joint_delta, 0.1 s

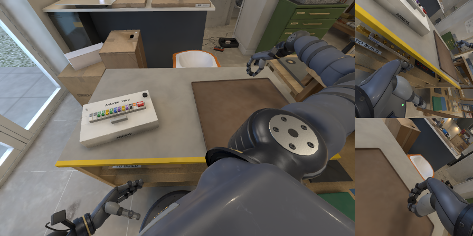R joints 95 109 -97 64 112 -56 -38, 294 -787 122, 0 0 -100, 97 -24 0, 17, tips 15 29 124, 24 59 125, 6 62 125, -10 42 56, -22 42 51. L joints -20 20 -13 127 76 -76 35, 236 9 23, -60 -78 -18, -76 49 42, 96, tips 15 12 123, 21 -106 124, 4 -106 125, -13 -107 122, -28 -104 102. Torso joints 581. Base. Head -43 53. Camera 105 -51 545, 44 -41 -80, -68 -73 0

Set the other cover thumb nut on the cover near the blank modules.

R499499500501499501502485t502517495i499491497m500493497r500500501l501499501 L501500501498501500500500 B500500518 E500500
